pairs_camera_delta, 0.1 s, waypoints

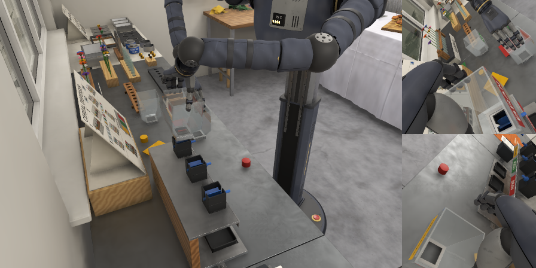R -21 -132 1342, 5 83 56, 37 51 -78, 96, tips 15 -25 115, 21 119 116, 4 120 117, -12 120 113, -28 117 92. L -56 -115 967, -5 78 62, 37 59 -72, 96, tips 8 20 119, 21 -94 125, 3 -95 125, -13 -94 122, -28 -114 95. Base. Camera 819, -5 -83 -56

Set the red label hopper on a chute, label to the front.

R: position x=+0 y=+0 z=+1 rotation rx=-0.1 ry=+0.2 rz=+0.2 thumb thumb_x=+0 thumb_y=+0 thumb_z=+0 index index_x=+0 index_y=-1 index_z=+0 middle middle_x=-1 middle_y=+0 middle_z=+0 ring ring_x=+0 ring_y=+0 ring_z=+0 little little_x=+0 little_y=+0 little_z=-1 | L: position x=+0 y=+5 z=+4 grip=-12 thumb thumb_x=-2 thumb_y=-7 thumb_z=+2 index index_x=+0 index_y=+5 index_z=+1 middle middle_x=+0 middle_y=+4 middle_z=+0 ring ring_x=+0 ring_y=+4 ring_z=+0 little little_x=+0 little_y=+0 little_z=+0 | base forward=+0 left=+0 turn_left=+0.0
